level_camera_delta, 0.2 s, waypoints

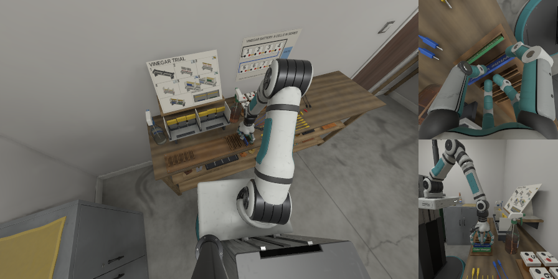R 254 840 551, 6 100 2, -95 6 -32, 20, tips 0 -18 146, 58 -19 146, 10 14 146, -11 15 146, -59 -19 146. Base. Head -5 58. Camera 892, 0 85 53, 100 0 0

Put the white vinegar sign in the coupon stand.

R500515499500500500501t500500500i499500500m500500500r501499500l501500500
